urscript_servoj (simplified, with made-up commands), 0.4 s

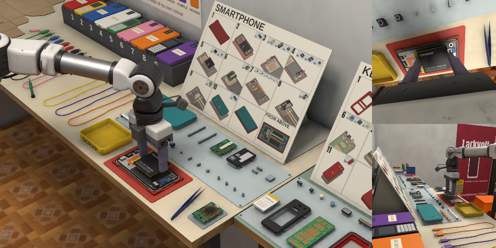R joints -41 92 97 113 91 83 124, 683 -114 43, 1 1 -100, -26 -97 -1, 68. Torso joints 621. Camera -232 -897 949, 67 49 -56, 57 -82 -5
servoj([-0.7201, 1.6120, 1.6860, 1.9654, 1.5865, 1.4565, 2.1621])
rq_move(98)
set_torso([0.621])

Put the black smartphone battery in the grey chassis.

servoj([-0.7196, 1.5992, 1.7065, 1.9691, 1.6004, 1.4455, 2.1580])
rq_move(121)
